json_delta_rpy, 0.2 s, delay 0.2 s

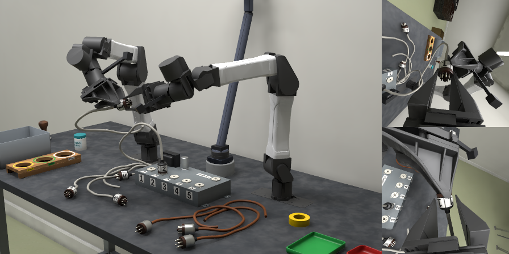R 415 -33 322, 19 71 -67, 84 24 49, 44. L 410 -13 323, 15 -95 -28, 5 -27 96, 31. Camera 1538 1267 692, -71 -65 -25, -67 74 -2

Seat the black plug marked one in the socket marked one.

{"right": {"position": {"x": 0.6, "y": 0.3, "z": -3.0}, "rotation": {"roll": 1.5, "pitch": 0.7, "yaw": 0.8}, "grip": 0.29}, "left": {"position": {"x": 0.6, "y": 0.5, "z": -3.5}, "rotation": {"roll": -1.0, "pitch": 0.2, "yaw": -0.3}, "grip": 0.27}}
